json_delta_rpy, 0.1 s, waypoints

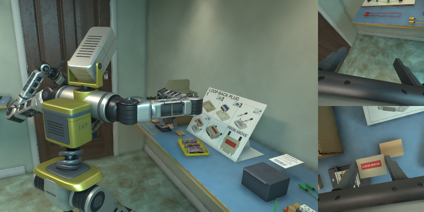R 509 -213 45, 27 -19 -94, -58 -81 0, 63. L 323 414 244, 80 -10 -59, -39 -83 -39, 110. Camera -662 -728 536, 85 44 -28, 47 -88 3

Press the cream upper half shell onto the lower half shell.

{"right": {"position": {"x": 4.1, "y": 26.1, "z": -0.8}, "rotation": {"roll": -0.1, "pitch": -0.3, "yaw": 0.1}, "grip": 0.48}, "left": {"position": {"x": 0.7, "y": -0.6, "z": -0.1}, "rotation": {"roll": 0.0, "pitch": 0.0, "yaw": 0.4}}}
